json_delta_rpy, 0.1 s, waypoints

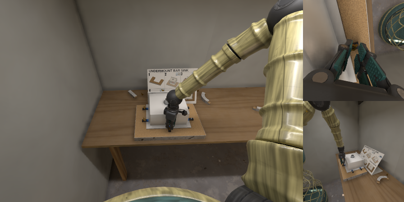R 591 -315 937, 0 0 -100, -71 70 1, 17. Base. Head -19 41. Camera 130 -28 1608, 71 -24 -66, -32 -95 0

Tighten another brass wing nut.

{"arm": {"position": {"x": 0.6, "y": 0.1, "z": 0.0}, "rotation": {"roll": 0.0, "pitch": 0.0, "yaw": 36.6}, "grip": 0.16}, "head": {"pan": 0.5, "tilt": 0.5}}
